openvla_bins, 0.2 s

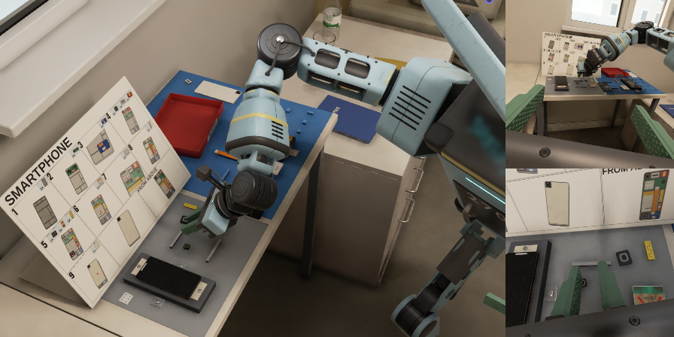R -138 122 1323, -68 38 63, 25 -68 68, 22. L 346 241 928, -77 -40 50, 64 -48 60, 110. Base. Camera 1081, -1 -71 -71

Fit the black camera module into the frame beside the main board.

125 140 128 129 126 126 50 128 128 128 128 128 128 255 128 128 128
